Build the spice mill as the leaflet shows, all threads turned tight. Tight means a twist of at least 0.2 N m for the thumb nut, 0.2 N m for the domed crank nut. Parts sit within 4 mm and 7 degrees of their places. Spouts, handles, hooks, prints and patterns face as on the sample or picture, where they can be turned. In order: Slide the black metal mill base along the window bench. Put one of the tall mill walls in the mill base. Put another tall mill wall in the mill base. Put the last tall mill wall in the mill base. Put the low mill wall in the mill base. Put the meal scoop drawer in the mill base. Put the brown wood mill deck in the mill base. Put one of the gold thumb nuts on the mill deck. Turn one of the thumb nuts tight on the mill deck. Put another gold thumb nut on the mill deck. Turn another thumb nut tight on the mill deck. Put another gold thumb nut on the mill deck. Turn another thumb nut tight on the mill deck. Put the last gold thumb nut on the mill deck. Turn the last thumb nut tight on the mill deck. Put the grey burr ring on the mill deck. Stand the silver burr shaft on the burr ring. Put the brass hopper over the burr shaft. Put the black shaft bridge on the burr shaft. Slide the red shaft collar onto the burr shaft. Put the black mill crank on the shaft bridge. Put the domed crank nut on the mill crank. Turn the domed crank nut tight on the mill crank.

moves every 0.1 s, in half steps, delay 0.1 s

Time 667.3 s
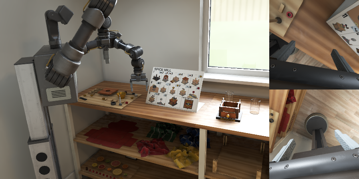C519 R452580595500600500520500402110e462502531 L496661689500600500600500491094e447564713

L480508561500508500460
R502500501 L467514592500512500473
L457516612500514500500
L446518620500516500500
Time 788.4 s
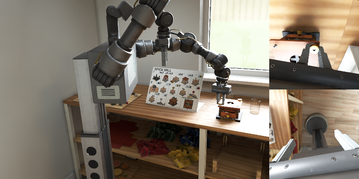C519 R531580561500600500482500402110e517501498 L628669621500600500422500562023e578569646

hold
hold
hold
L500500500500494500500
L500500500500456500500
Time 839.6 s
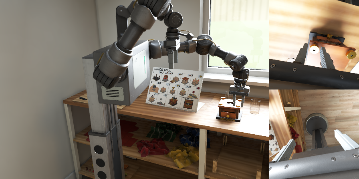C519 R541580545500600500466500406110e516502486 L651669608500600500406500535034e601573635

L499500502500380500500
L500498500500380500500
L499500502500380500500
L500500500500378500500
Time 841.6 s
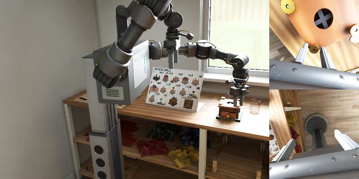C519 R541580546500600500466500406110e516501486 L651669608500600500584500555034e601580637

L500500500500380500500e501492498
L498500499500380500500
L500498500500388500500e498500501
L499500502499424502500
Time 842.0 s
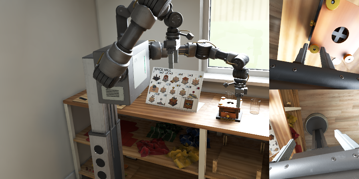C519 R540580545500600500466500406110e516502486 L651669608500600500519500598034e601580637

L500500500500468500500
hold
hold
L500498500500500500500
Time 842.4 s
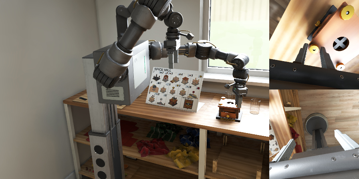C519 R541580546500600500466500406110e516502486 L651669608500600500505500600034e601580637

L500498500500500500466
hold
hold
hold
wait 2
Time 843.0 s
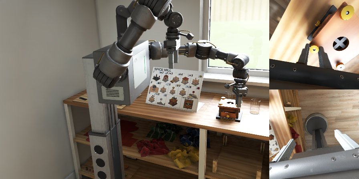C519 R541580546500600500466500406110e516502486 L651669608500600500505500600025e601580637

L500500500500524500500
L500500500500568500500
L500500500500602500500
L500500500500616500500e501474496
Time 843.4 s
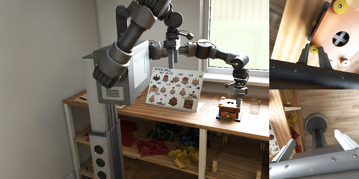C519 R540580546500600500466500406110e516502486 L651669608500600500541500591025e601579637

L500500500500620500500
L500500500500620500500
L500500500500620500500
L500500500500622500500e501494498
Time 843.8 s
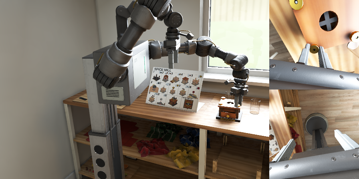C519 R540580545500600500466500406110e516502486 L651669608500600500595500533025e601574636

L500500500500620500500e502502501
L500500500500620500500e501510502
L500500500500620500500
L500500500500620500500e502502501
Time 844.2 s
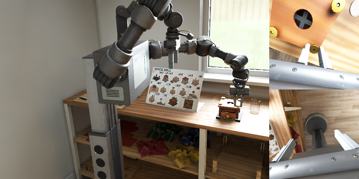C519 R540580546500600500466500406110e516502486 L651669608500600500589500454025e601574636

L500500500500622500500
L500500500500622500500e500502500
L500500500500622500500
L500500500500620500500e498504499
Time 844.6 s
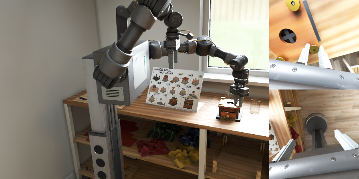C519 R541580546500600500466500406110e516502486 L651669608500600500527500404025e601574636

L500500500500620500500
L500500500500620500500e501502502
L500500500500622500500e499506502
L500500500500622500500
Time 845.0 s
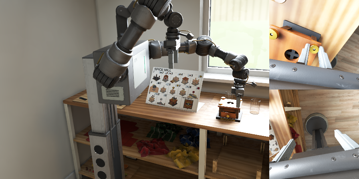C519 R540580546500600500466500406110e516502486 L651669608500600500449500414025e601574636

L500500500500622500500e500498500
L501500498500620500500e502504501
L501500498500622500500
L501500498499620502500e503496497
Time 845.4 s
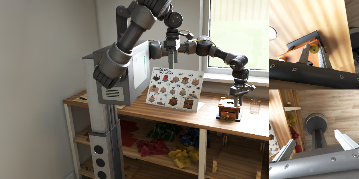C519 R541580546500600500466500406110e516502486 L651669608500600500402500478025e601574636

L501500498499622502500e503498497
L501500498500622500500
L500500500500596500500
L500500500500554500500
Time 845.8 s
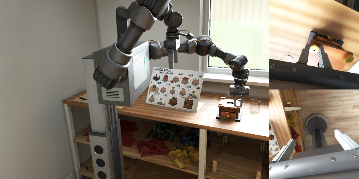C519 R541580546500600500466500406110e515502486 L651669608500600500415500553025e601572635

hold
hold
hold
L500500500500500500510
hold
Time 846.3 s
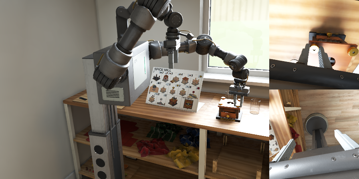C519 R541580546500600500466500406110e515502486 L651669608500600500419500559025e601572635

hold
hold
L498500499500476500500
L498500499500434500500
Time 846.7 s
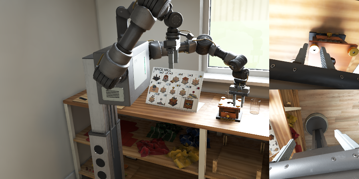C519 R541580545500600500466500406110e515502486 L651669608500600500417500555035e601572635

L500500500500400500500
L500500500500386500500
L500500500500386500500
L500500500500384500500
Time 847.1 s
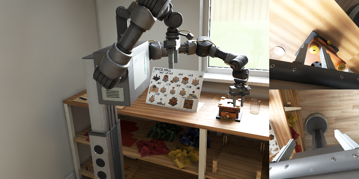C519 R541580546500600500466500406110e515502486 L651669608500600500401500488035e601576636

L500500500500384500500
L500500500500384500500
L500500500500384500500e502512499
L500500500500384500500e498504499
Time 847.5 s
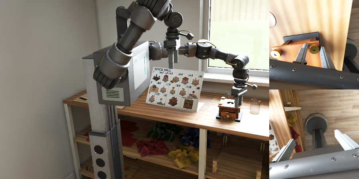C519 R541580546500600500466500406110e515502486 L651669608500600500439500421035e601580637

L498500499500384500500
L498500499500382500500e499500502
L500500500500384500500e500496500
L500498500500386500500
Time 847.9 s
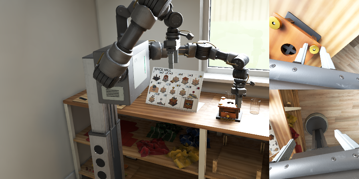C519 R541580546500600500466500406110e516502486 L651669608500600500513500401035e601580637

L498500499500384500500e502502501
L500498500500382500500e502496499
L500500500500384500500
L500500500500384500500e502502501
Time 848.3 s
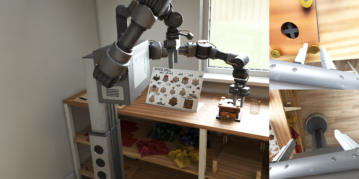C519 R540580546500600500466500406110e516502486 L651669608500600500579500439035e601580637

L500500500500406500500
L500500500500450500500
hold
L500500500500498500500
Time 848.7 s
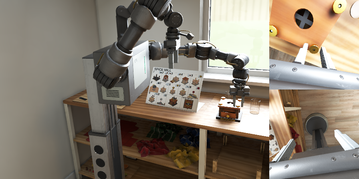C519 R541580546500600500466500406110e516502486 L651669608500600500597500477035e601581637

hold
L498500499500500500465
hold
hold
L500498500
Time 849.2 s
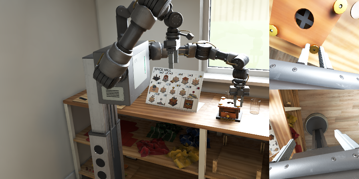C519 R541580545500600500466500406110e516502486 L651669608500600500597500477024e601581638

L500498500500508500500
L500498500500546500500
L500498500500590500500
L500500500500618500500
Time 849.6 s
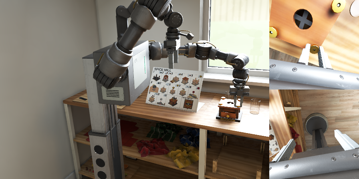C519 R541580546500600500466500406110e516502486 L651669608500600500591500459023e601580637

L500500500500624500500e500472494
L500500500500626500500
L500500500500626500500
L500500500500622500500e501488496
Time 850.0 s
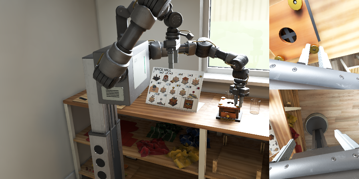C519 R540580546500600500466500406110e516502486 L651669608500600500531500405023e601575636

L500500500500624500500e502498499
L500500500500622500500e501500498
L500500500500624500500e501502498
L500500500500624500500e502502501
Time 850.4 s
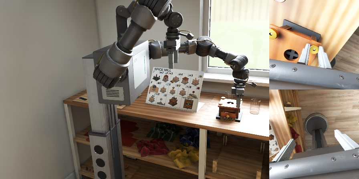C519 R541580546500600500466500406110e516502486 L651669608500600500451500413023e601574636

L500500500500620500500
L500500500500592500500e502500501
L500500500500560500500
L500500500498542499500
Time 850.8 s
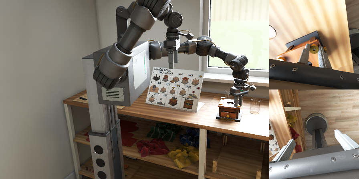C519 R540580545500600500466500406110e515502486 L651669608500600500406500466023e601574635

L500500500498538499500
L500500500500538500500e502504501
L500500500500538500500
L500500500500500500500
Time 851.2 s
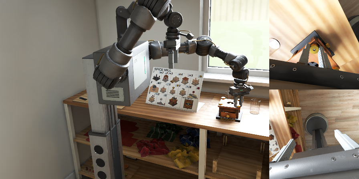C519 R540580546500600500466500406110e516502486 L651669608500600500400500491023e601574636

hold
hold
hold
hold
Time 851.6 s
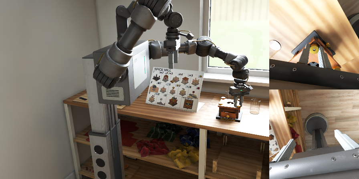C519 R540580546500600500466500406110e516502486 L651669608500600500401500489023e601575636

L500500500500498500515
hold
hold
hold
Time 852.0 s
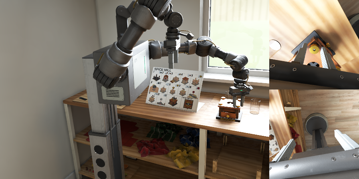C519 R541580546500600500466500406110e516502486 L651669608500600500401500488038e601575636

hold
hold
L493472504
L480446511500502500500
L447440530500508500500e485434579
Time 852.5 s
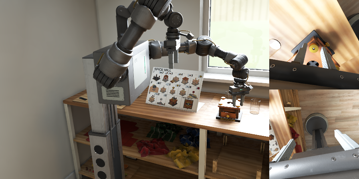C519 R541580545500600500466500406110e516502486 L650665609500600500401500488038e601571639

L411456547500512500500e476444612
L387466559500514500500e465454627
L383468557500516500500
L382474553499516502500
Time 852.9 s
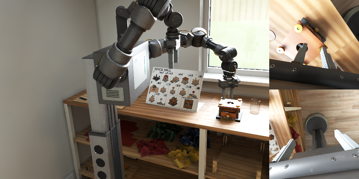C519 R540580546500600500466500406110e515502486 L631657619501600500400501497038e595561662

L389474545499516502500
L409480532501512502500
L433486522501508502500
L465492513
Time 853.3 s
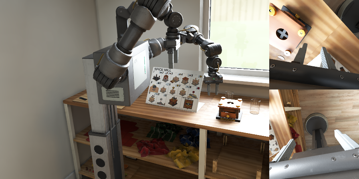C519 R540580546500600500466500406110e515502486 L613653627500600500400500506038e588559676

L486498504500502500500
hold
hold
L500500500
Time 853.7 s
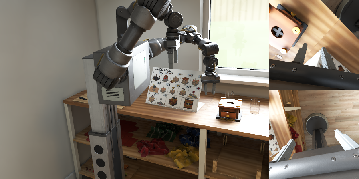C519 R541580546500600500466500406110e515502486 L611652627501600500400501507038e588559678

B498500502
B491500508
B481500517
L495496503500500500500 B470499527
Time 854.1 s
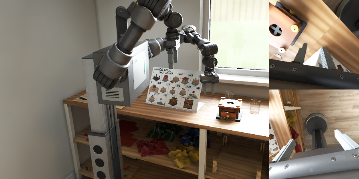C519 R539580548499600500468500405110e514502488 L607653631500600500400500505038e582559682

L492494506 B461499536
B453498543
R493498504 L493498504 B446498548
B440497553
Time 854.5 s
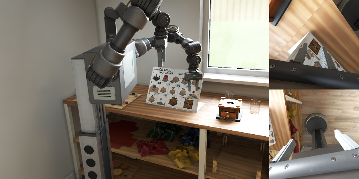C519 R522580563500600500480500402110e506502500 L580652654500600500400500492038e550559700

B435497558
B432496562
B431496562
B431496560
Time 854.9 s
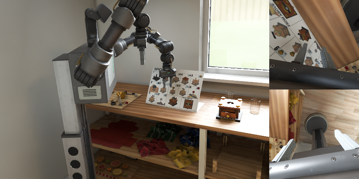C519 R496580581500600500498500400110e492502516 L536653681500600500403500474038e498559721

B432496559
L501498496 B437496555
B441497552
B448497545
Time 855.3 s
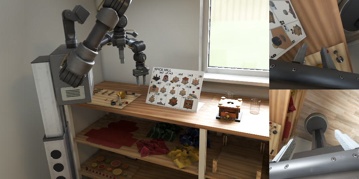C519 R468580592500600500515500401110e475502528 L491652698500600500409500458038e447559731

B455498540
B463498532
L507502498 B473499523
B483499514
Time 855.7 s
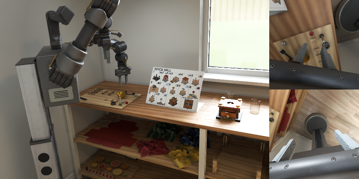C519 R450580597500600500525500403110e464502533 L462652704501600500414501449038e415559732

R509502496 L509502496
hold
hold
hold
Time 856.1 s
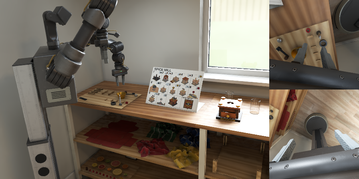C519 R450580596500600500525500403110e463502533 L462653704500600500414500449038e413559732

hold
hold
hold
hold
